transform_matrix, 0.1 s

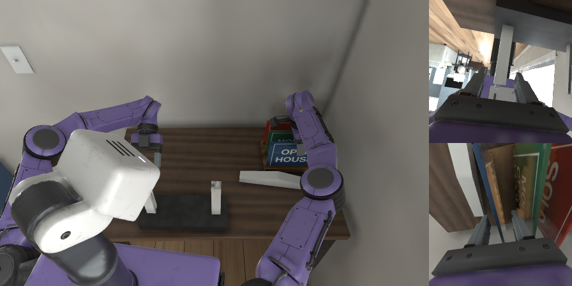R 664 -394 133, 2 -19 -98, 99 14 0, 46. L 448 115 178, -83 -11 -55, 12 -99 0, 60. Base. Camera -64 -187 939, 66 10 -75, 14 -99 -1
right matrix: -0.141 0.990 0.025 0.664 0.972 0.143 -0.185 -0.394 -0.187 -0.002 -0.982 0.133; gripper: 0.046
left matrix: 0.549 0.124 -0.826 0.448 0.066 -0.992 -0.106 0.115 -0.833 0.004 -0.553 0.178; gripper: 0.060
base: 0.000 0.000 0.000

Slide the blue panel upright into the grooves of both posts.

right matrix: -0.141 0.990 0.026 0.664 0.972 0.143 -0.185 -0.395 -0.187 -0.001 -0.982 0.131
left matrix: 0.721 0.131 -0.681 0.485 0.085 -0.991 -0.101 0.149 -0.688 0.015 -0.725 0.185
